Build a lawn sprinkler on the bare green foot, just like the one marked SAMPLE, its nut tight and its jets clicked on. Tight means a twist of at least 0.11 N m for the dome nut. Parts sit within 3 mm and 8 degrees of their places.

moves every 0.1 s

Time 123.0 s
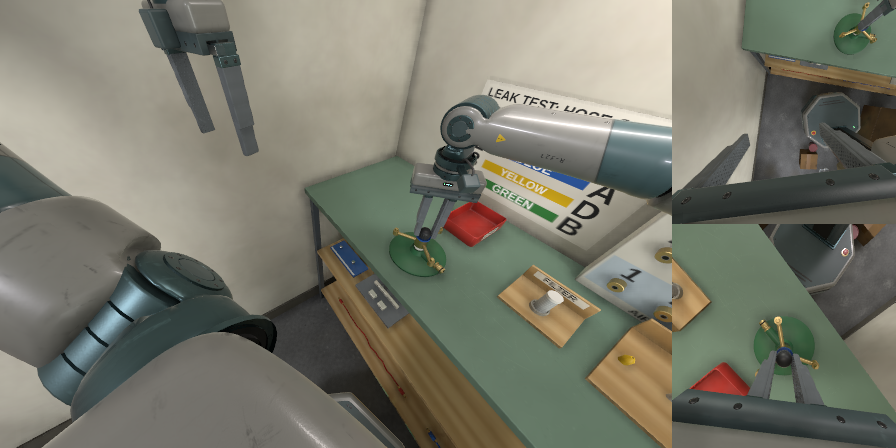C544 R557601345500600500405500533028e611531280 L454542346500600500577500436128e379492310

hold
hold
hold
hold
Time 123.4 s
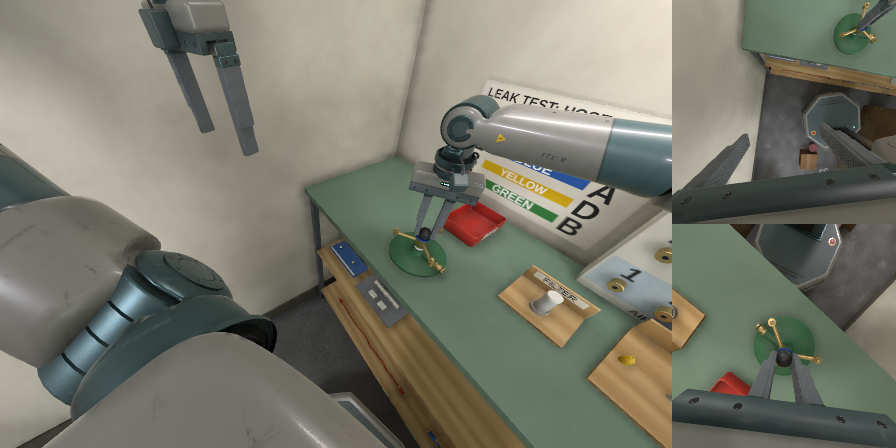C544 R557601345500600500410500543027e612531280 L454542346500600500577500436128e379492310

R500499498501501500515
R500499498500501500511
hold
hold
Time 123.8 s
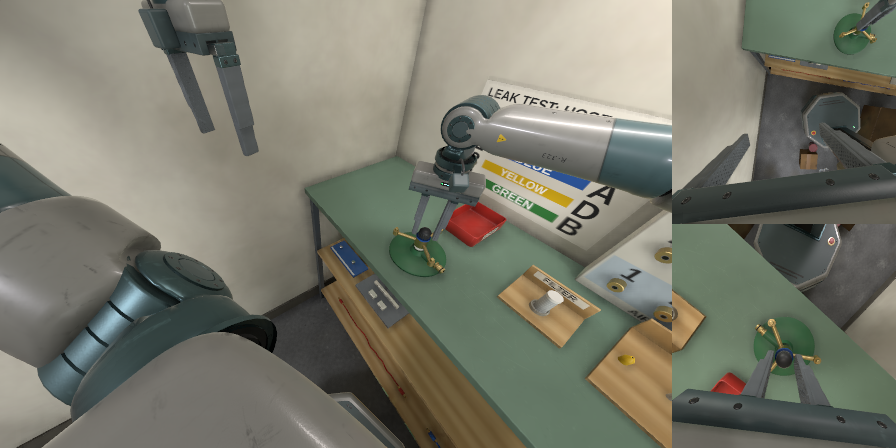C544 R557601344500600500410500543038e612531280 L454542346500600500577500436128e379492310

R500498499
R500490499
R501480498501499500500
R506465494501496500500
R512456489501492500500
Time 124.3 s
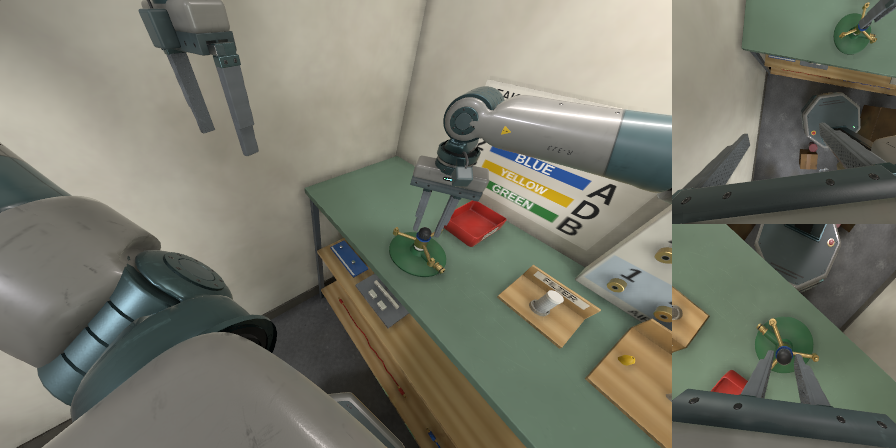C544 R557598344500600500410500543038e612528279 L454542346500600500577500436128e379492310

R521461481500486500500
R529473475500480500500
R534488471499477500500
R536497470499475500500
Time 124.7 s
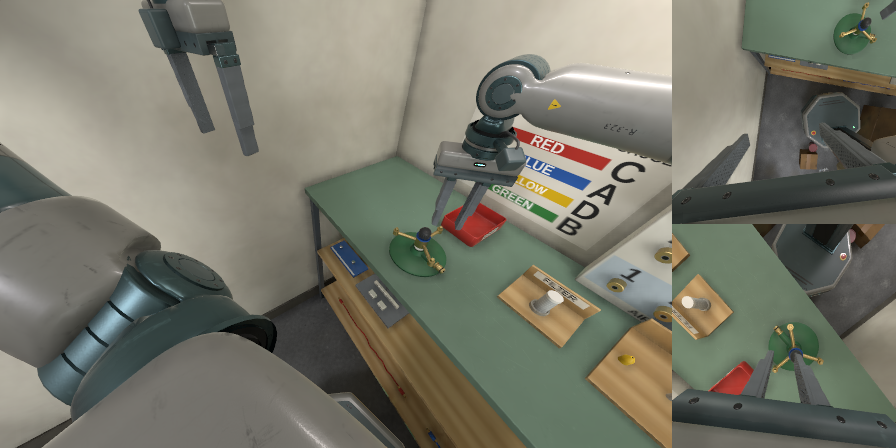C544 R565587338500600501403500526038e619524272 L454542346500600500577500436128e379492310

R536501470499474500500
R536503469500474500500
R536503469500474500500
R537503469500474500500
